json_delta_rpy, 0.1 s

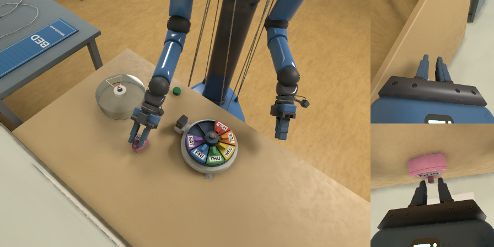R 662 -184 853, 81 -9 -57, 11 99 0, 30. L 455 325 890, 77 22 -60, 57 19 80, 21. Base. Camera 1006 78 1677, -51 -12 -85, -34 94 7

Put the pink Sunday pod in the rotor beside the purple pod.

{}
